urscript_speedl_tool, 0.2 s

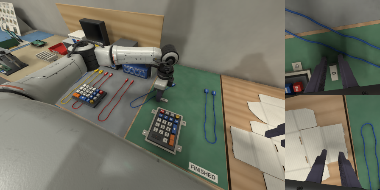R 443 330 79, 0 100 0, -71 0 70, 30. L 97 445 328, 0 100 0, 42 0 91, 28. Base. Head 25 52. Camera 458, 0 79 62, 100 0 0

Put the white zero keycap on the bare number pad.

speedl(in_tool([0.000, 0.000, 0.000, 0.00, 0.00, 0.00]), a=5) # right
rq_move(195) # right
speedl(in_tool([0.001, 0.000, 0.002, 0.00, 0.00, 0.00]), a=5) # left
rq_move(255) # left
set_base([0.000, 0.000, 0.00])
set_head([0.00, 0.00])
